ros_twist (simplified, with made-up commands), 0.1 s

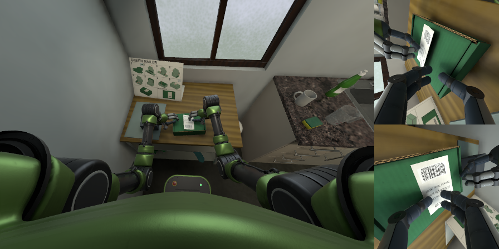R 546 -14 97, 7 67 -74, 7 74 67, 16, tips 0 -17 145, 12 16 146, -12 16 146. L 529 107 98, 33 -69 -64, -28 58 -76, 12, tips 0 12 143, 12 -17 145, -12 -17 145. Base. Camera 95 3 864, 47 2 -88, 4 -100 0

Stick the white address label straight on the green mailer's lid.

right_twist: {linear: {x: -0.005, y: 0.010, z: 0.003}, angular: {x: 0.00, y: 0.00, z: 0.00}}
right_gripper: {position: 0.036}
right_thumb: {thumb_x: 0.000, thumb_y: 0.000, thumb_z: 0.000}
right_index: {index_x: 0.000, index_y: 0.000, index_z: 0.000}
right_middle: {middle_x: 0.000, middle_y: 0.000, middle_z: 0.000}
left_twist: {linear: {x: 0.000, y: 0.000, z: 0.000}, angular: {x: 0.00, y: 0.00, z: 0.00}}
left_gripper: {position: 0.017}
left_thumb: {thumb_x: 0.000, thumb_y: 0.087, thumb_z: 0.038}
left_index: {index_x: 0.000, index_y: -0.057, index_z: 0.021}
left_middle: {middle_x: 0.000, middle_y: -0.052, middle_z: 0.022}
cmd_vel: {linear: {x: 0.000, y: 0.000}, angular: {z: 0.00}}
